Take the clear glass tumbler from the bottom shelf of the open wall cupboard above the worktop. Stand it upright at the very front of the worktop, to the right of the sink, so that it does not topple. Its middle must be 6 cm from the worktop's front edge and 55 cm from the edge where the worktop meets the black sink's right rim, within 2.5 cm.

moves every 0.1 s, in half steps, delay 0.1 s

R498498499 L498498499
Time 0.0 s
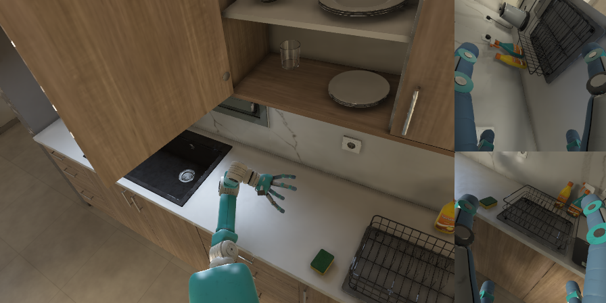C544 R569765274524530592583543464126t500427623i572500623m500572623r428500623e517810218 L519764452587541473460527412126t500573623i573500623m500427623r427500623e456805499

L502494499498498499500
L507488498492494498500
L513480497489490495500
L519474499485486494500
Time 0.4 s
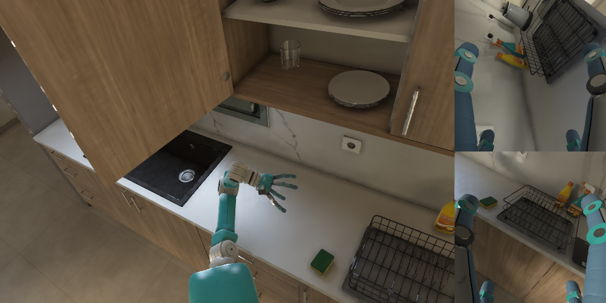C544 R568765274524530592583543464126t500427623i572500623m500572623r428500623e517810218 L521762451589538474464523410126t500573623i573500623m500427623r427500623e455804499

L524468496479482492500
L528464495475478491500
L531462494474478491500
L533460493474478491500e468450487
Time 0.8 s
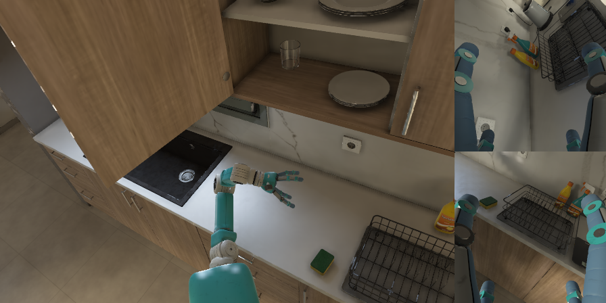C544 R568765274524530592583543464126t500427623i572500623m500572623r428500623e517810218 L526756451594530482478511403126t500573623i573500623m500427623r427500623e452799498

L533460495474478491500e491456487
L531460494476478489500
L531462492476480489500
L531464492475480491500
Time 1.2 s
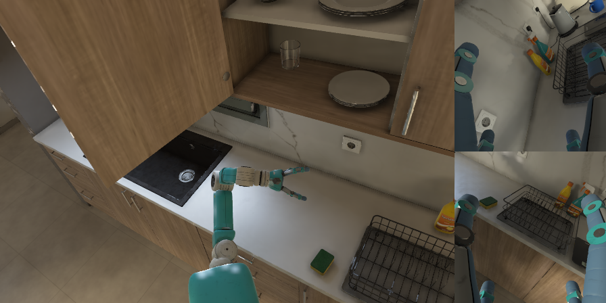C544 R569765274524530592583543464126t500427623i572500623m500572623r428500623e517810218 L534747451598519494496490401126t500573623i573500623m500427623r427500623e455789495

L529464494475482491500
L522468494479484492500
L518474497483486493500
L513480497487490494500
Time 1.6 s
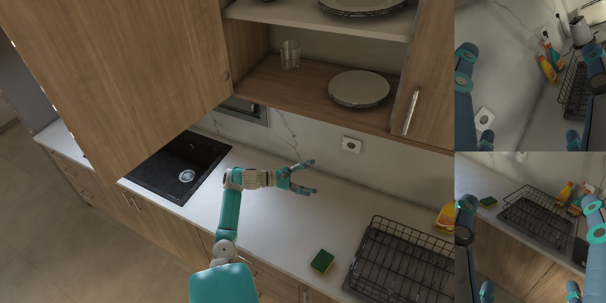C544 R568765274524530592583543464126t500427623i572500623m500572623r428500623e517810218 L540740450599513504507474404126t500573623i573500623m500427623r427500623e467786492

L509486498493494496500
hold
hold
hold
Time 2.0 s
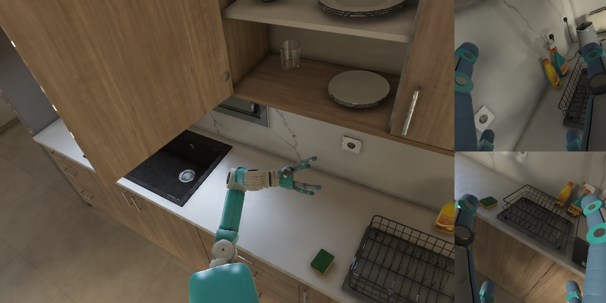C544 R568765274524530592583543464126t500427623i572500623m500572623r428500623e517810218 L541739450599511506509471405126t500573623i573500623m500427623r427500623e469786491

hold
hold
L496496501
L496494501
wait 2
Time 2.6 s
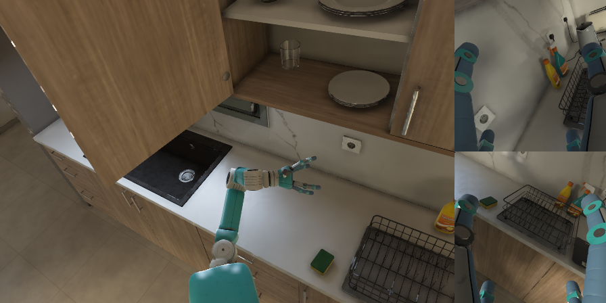C544 R568765274524530592583543464126t500427623i572500623m500572623r428500623e517810218 L541738450599511506509471405126t500573623i573500623m500427623r427500623e469785491

hold
R498494499 L498496499
R498488499e502494501 L498490499e500494500
R498482499e502486501 L498482499e500484500
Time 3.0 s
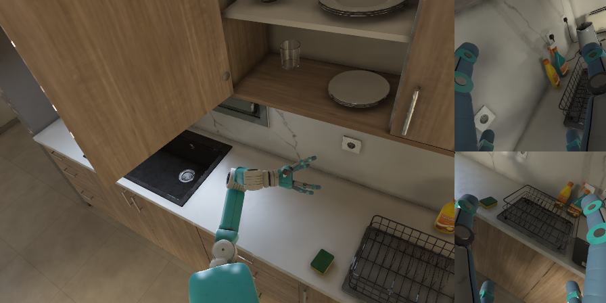C544 R568765274524530592583543464126t500427623i572500623m500572623r428500623e517809218 L541738450599511506509471405126t500573623i573500623m500427623r427500623e469785491

R498472499e500478500 L496472499e498476499
R496466499e499470502 L496466499e496468499
R496458499e499462502 L498458499e499462498
R498450499e501454502 L498450499e503458497
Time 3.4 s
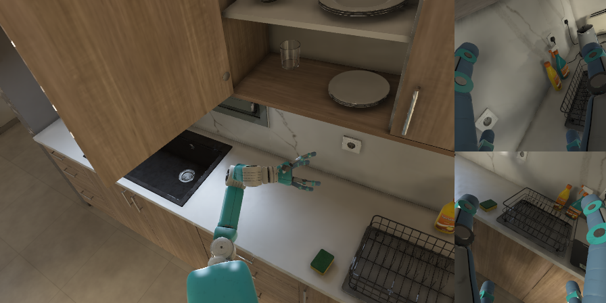C544 R568758274524530592583543464126t500427623i572500623m500572623r428500623e518805219 L541732450599511506509471405126t500573623i573500623m500427623r427500623e469780491

R498444499e503450505 L498444499e505454495
R498446501e501452502 L498446499e501454496
R499454502e499458502 L498454499e496458499
R500458500e499462502 L498458499e498462499
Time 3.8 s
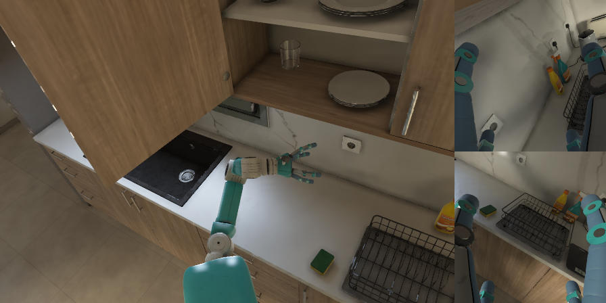C544 R568746274524530592583543464126t500427623i572500623m500572623r428500623e518792220 L540720450599511506509471405126t500573623i573500623m500427623r427500623e469768490

R501460498e498464499 L498460499e498464501
R500460500e498462499 L500460500e496460501
R498456499e498460499 L498456499e496458501
R498454499e498458499 L498454499e498458499
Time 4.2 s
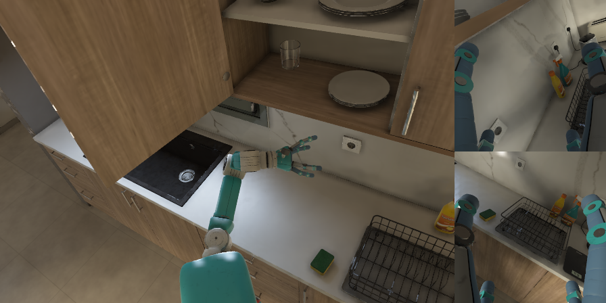C544 R568737274524530592583543464126t500427623i572500623m500572623r428500623e518783220 L541711450599511506509471405126t500573623i573500623m500427623r427500623e469759490

R498454499e499458502 L498454499e501458498
R498456499e499460502 L500456500e498460499
R500458500e500462500 L498460499e498462499
R498458499e498462499 L498460499e498462501
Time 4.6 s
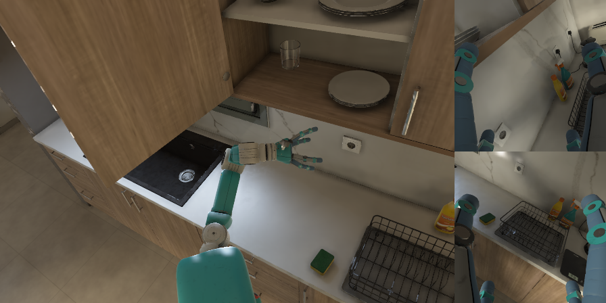C544 R568729274524530592583543464126t500427623i572500623m500572623r428500623e518774220 L541702450599511506509471405126t500573623i573500623m500427623r427500623e469750490

R498456499e498460499 L498456499e498458499
R498458499e500462500 L498456499e498460499
R500460500e500464500 L498460499e498464499
R500460500e500464500 L499462502e500466500
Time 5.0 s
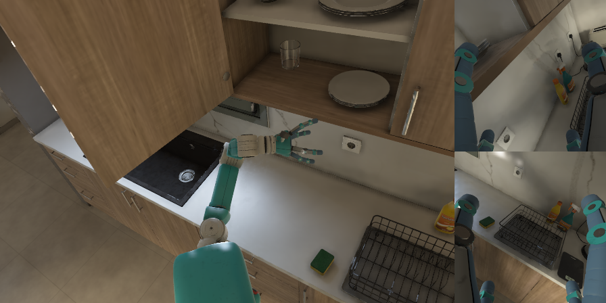C544 R568721274524530592583543464126t500427623i572500623m500572623r428500623e518767220 L541694450599511506509471405126t500573623i573500623m500427623r427500623e469744490

R498462499e500464500 L499462502e499464502
R498456499e500460500 L498458499e500460500
R498456499e500460500 L498454499e500458500
R498454499e500458500 L498454499e500456500
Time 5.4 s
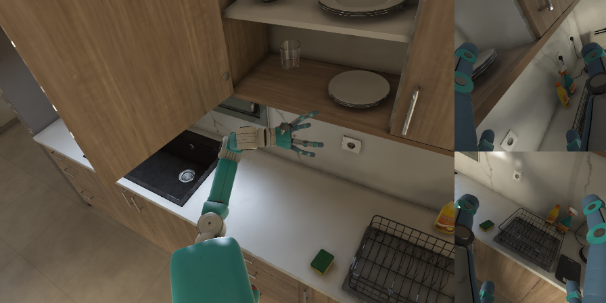C544 R568711274524530592583543464126t500427623i572500623m500572623r428500623e518756220 L541685450599511506509471405126t500573623i573500623m500427623r427500623e469733490

R499456502e500458500 L498456499e498456501
R500452500e500454500 L498452499e500454500
R498452499e500456500 L498452499e500454500
R498452499e500456500 L498452499e500456500
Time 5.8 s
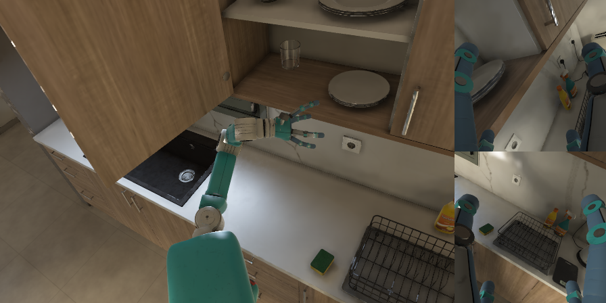C544 R569703274524530592583543464126t500427623i572500623m500572623r428500623e518749221 L541676450599511506509471405126t500573623i573500623m500427623r427500623e469726490

R498458499e498462499 L498458499e498460501
R498464499e497466497 L498464499e495464503
R498474499e497476497 L498474499e495472505
R498482499e499484498 L498482499e497484503
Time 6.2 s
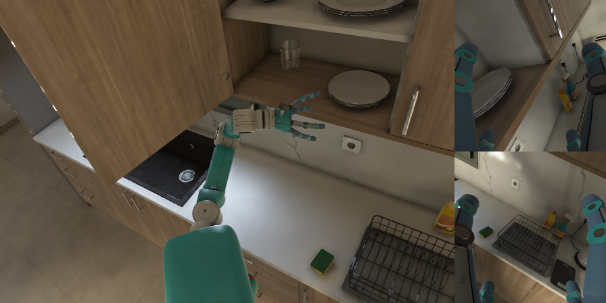C544 R569694274524530592583543464126t500427623i572500623m500572623r428500623e517739220 L541668450599511506509471405126t500573623i573500623m500427623r427500623e468715490

hold
hold
hold
hold
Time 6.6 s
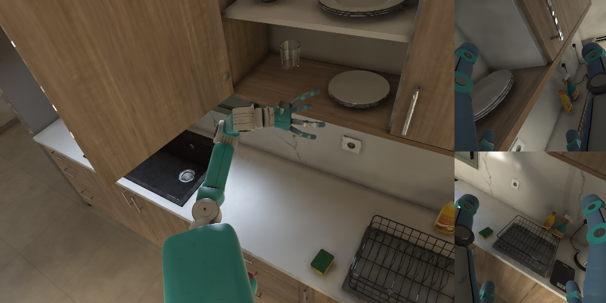C544 R569694274524530592583543464126t500427623i572500623m500572623r428500623e517738220 L541667450599511506509471405126t500573623i573500623m500427623r427500623e468715490

hold
hold
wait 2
L500494508495498503500
L500492516490496506500
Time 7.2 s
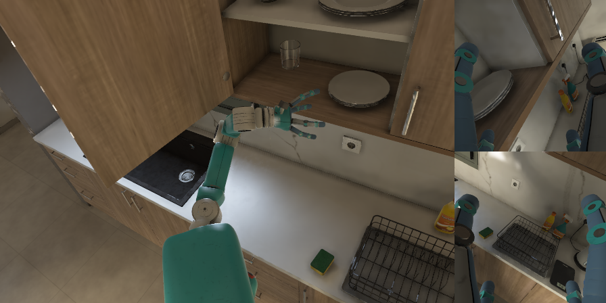C544 R569693274524530592583543464126t500427623i572500623m500572623r428500623e517738220 L541667451599512507510470405126t500573623i573500623m500427623r427500623e468715490

L502490523487492509500
L505488533482488512500
L510486544480484513500
L514486554480480513500
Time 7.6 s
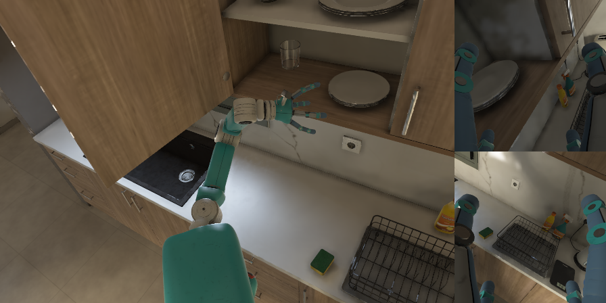C544 R569693274524530592583543464126t500427623i572500623m500572623r428500623e517738220 L542665457597520511518461410126t500573623i573500623m500427623r427500623e469713489

L517484559480476513500
L518484561482472512500
L520486562485470510500
L520488564488468507500
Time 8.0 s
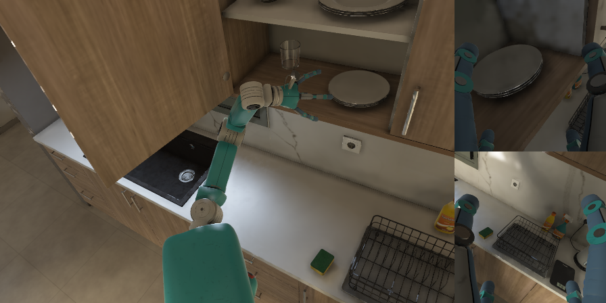C544 R569693274524530592583543464126t500427623i572500623m500572623r428500623e517738220 L546663472591532527541450424126t500573623i573500623m500427623r427500623e474707485

L517488565490466506500
L515488566490466506500
L512490568493466504500
L508492567495466503500
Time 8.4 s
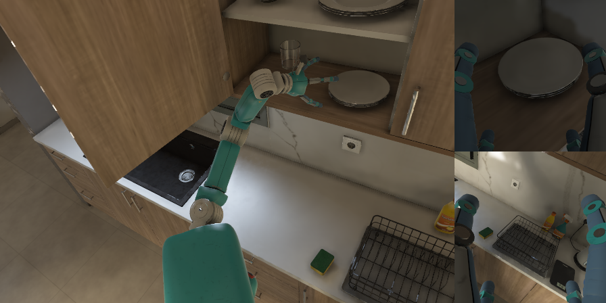C544 R569693274524530592583543464126t500427623i572500623m500572623r428500623e517738220 L549662487580539546560447440126t500573623i573500623m500427623r427500623e477703481

L503492571496466499500
L496494576497466497500
L484496581499466498500
L473498582499466496500
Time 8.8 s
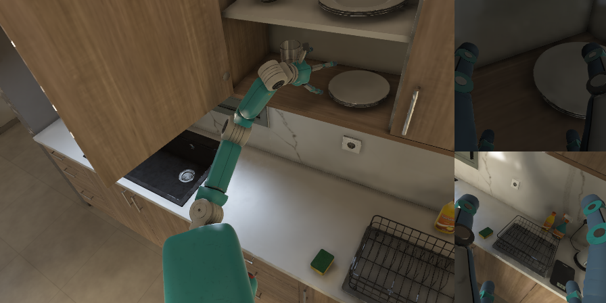C544 R569693274524530592583543464126t500427623i572500623m500572623r428500623e517738220 L548661504566541563573445459126t500573623i573500623m500427623r427500623e478701479

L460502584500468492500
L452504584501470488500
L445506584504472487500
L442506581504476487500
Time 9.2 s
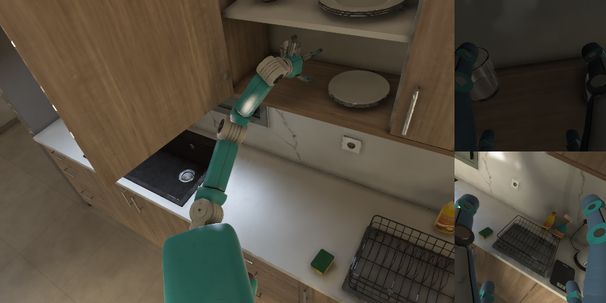C544 R569693274524530592583543464126t500427623i572500623m500572623r428500623e517738220 L538662522553535577576440476126t500573623i573500623m500427623r427500623e472704484

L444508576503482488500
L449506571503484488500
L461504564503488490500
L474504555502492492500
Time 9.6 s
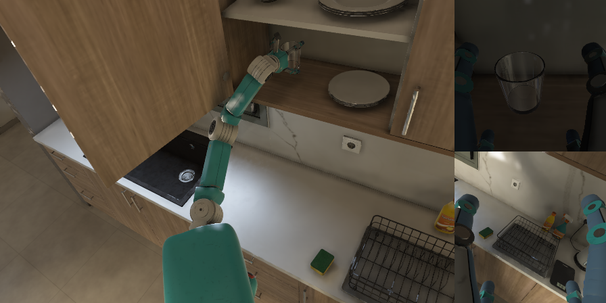C544 R568693274524530592583543464126t500427623i572500623m500572623r428500623e517738220 L527664538545529584573434484126t500573623i573500623m500427623r427500623e464708489

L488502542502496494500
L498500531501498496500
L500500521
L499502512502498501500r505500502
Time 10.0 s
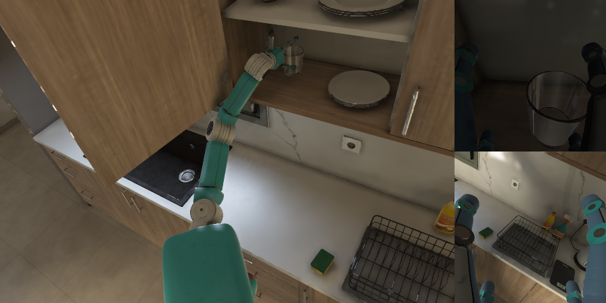C544 R569693274524530592583543464126t500427623i572500623m500572623r428500623e517738220 L526664544545527585571431485126t500573623i573500623m500427623r422500621e462709489

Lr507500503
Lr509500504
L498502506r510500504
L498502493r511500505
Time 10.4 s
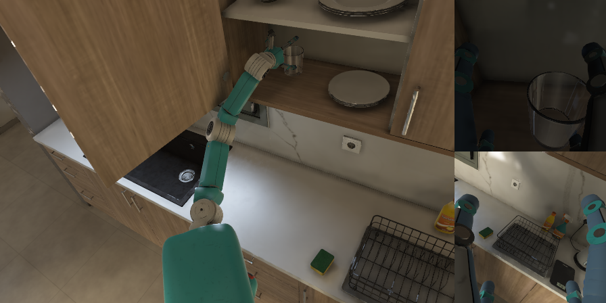C544 R569693274524530592583543464126t500427623i572500623m500572623r428500623e517738220 L526664544545527585571431485126t500573623i573500623m500427623r423500621e462709489

L498502477r511500505
L501500459r509500504
L503498443r503500501
L506496441r497500498
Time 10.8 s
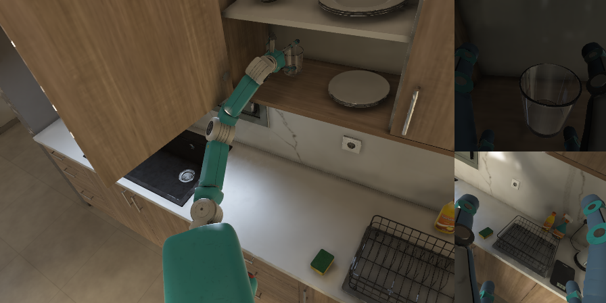C544 R569693274524530592583543464126t500427623i572500623m500572623r428500623e517738220 L526665536544527586572432485126t500573623i573500623m500427623r433500625e462709490

L510496449r495500498
L510498463r495500498
L507498475
L502496486
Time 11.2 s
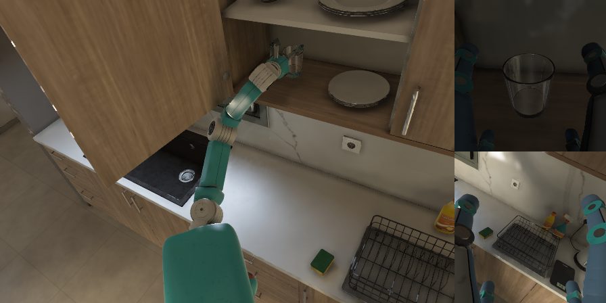C544 R569693274524530592583543464126t500427623i572500623m500572623r428500623e517738220 L529665528544527586572432485126t500573623i573500623m500427623r428500623e464709489

hold
L498498499
hold
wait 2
L503496518
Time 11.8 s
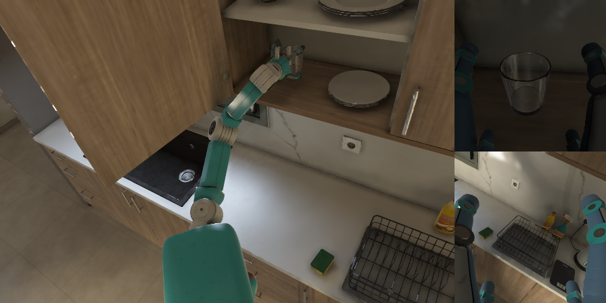C544 R569693274524530592583543464126t500427623i572500623m500572623r428500623e517738220 L529665527544527586572432485126t500573623i573500623m500427623r428500623e464709489

L510494538
L517492557
L523492565
L526494561
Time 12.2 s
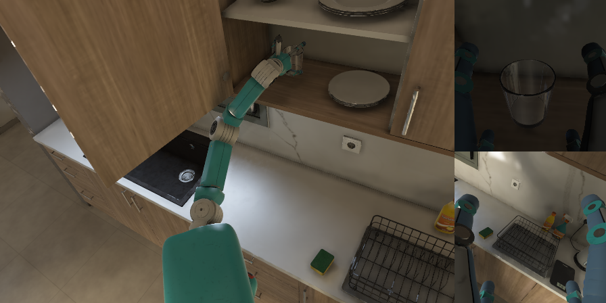C544 R569693274524530592583543464126t500427623i572500623m500572623r428500623e517738220 L532664537544527586572432485126t500573623i573500623m500427623r428500623e468708487

L524496548
L517496536
L510498524
L503498511
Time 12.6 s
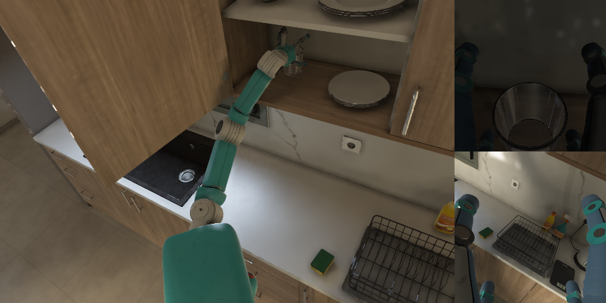C544 R569693274524530592583543464126t500427623i572500623m500572623r428500623e517738220 L537664546544527586572432485126t500573623i573500623m500427623r428500623e472706485

hold
L498496499
hold
Lt500496500i496500500m500504500r504500500
Lt500488500i488500500m500512500r512500500
Lt500488500i488500500m500512500
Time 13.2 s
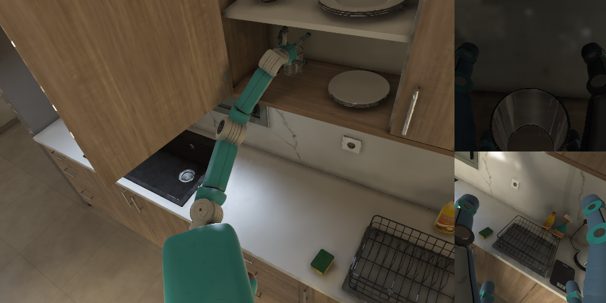C544 R569693274524530592583543464126t500427623i572500623m500572623r428500623e517738220 L537664547544527586572432485126t500570623i570500623m500430623r430500623e473706484

Lt500490500i489500500m500511500r511500500
Lt500494500i490500500r510500500
Lt500495500i496500500m500498500r498500500
Lt500495500i496500500
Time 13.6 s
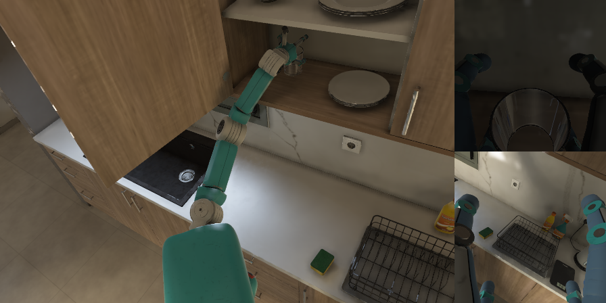C544 R569693274524530592583543464126t500427623i572500623m500572623r428500623e517738220 L538664547544527586572432485105t500557624i556500624m500439623r440500623e473706484

Lt500503500i496500500m500507501r506500501
Lt500495501i481500499m500523501r523500500
Lt500481500i465500494m500541496r542500495
Lt500471497i458500488m500550490r550500489
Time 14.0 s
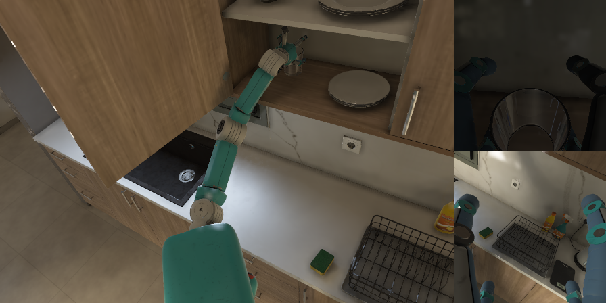C544 R569693274524530592583543464126t500427623i572500623m500572623r428500623e517738220 L537664547544527586572432485100t500554624i545500623m500440623r441500623e473706484

Lt500479497i472500491m500547491r546500491
Lt500517500i528500504m500506500r504500500
Lt500522501m500507500r505500500
L496494499m500508500
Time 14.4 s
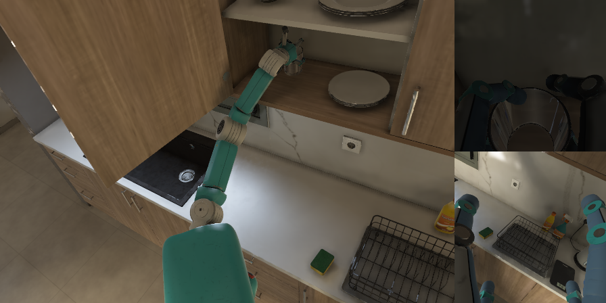C544 R569693274524530592583543464126t500427623i572500623m500572623r428500623e517738220 L537664547544527586572432485079t500534623i518500617m500441623r443500623e473706484

L497488497m500511500r509500501
L497480495m500512500r511500501
L496472493m500513501r512500501
L494470492m500514501r514500501
